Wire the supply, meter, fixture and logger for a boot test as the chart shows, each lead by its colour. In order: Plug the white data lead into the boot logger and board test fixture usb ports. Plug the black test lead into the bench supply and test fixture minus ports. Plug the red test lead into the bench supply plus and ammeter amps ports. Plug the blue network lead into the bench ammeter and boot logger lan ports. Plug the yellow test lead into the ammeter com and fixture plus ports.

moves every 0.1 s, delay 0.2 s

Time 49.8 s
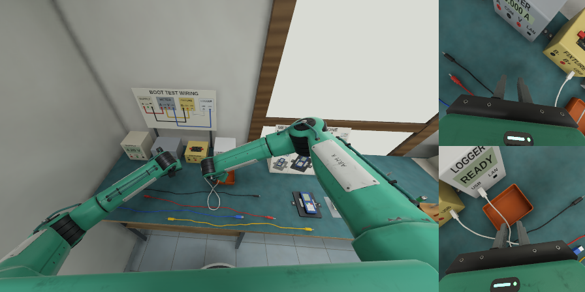C545 R509673359525590536582501442022e575575333 L435673369480591537588500547025e383626280

R545501470500519500500 L509500494500490500500
R544500470500520500500 L509500493500490500500
R544500469499520500500 L509500493500489500500
R544501469499519500500 L508500493500489500500
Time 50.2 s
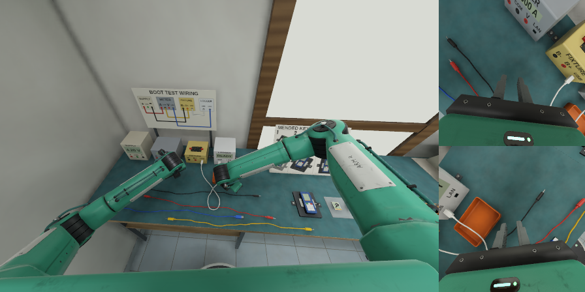C545 R527673347533590527562501422022e589576330 L438673366474591534579500561025e388628282

R544501469500519499500 L508500494500489500500
R543500470500519499500 L507500494500490500500
R543500470500519500500e536499483 L508500493500490500500
R543500470499519500500 L508500493500489500500
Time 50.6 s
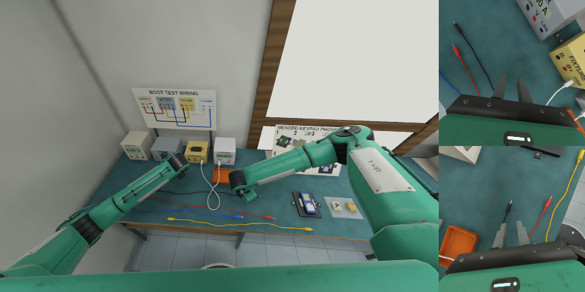C545 R546674334540590516537501407022e605577324 L441673364469591529568500573025e393632283

R543499469499519500500 L509500493500489500500
R544500469500519500500 L508500493500489500500
R543500470500519500500 L508500494500490500500
R543500470500519500500 L507500494500490500500
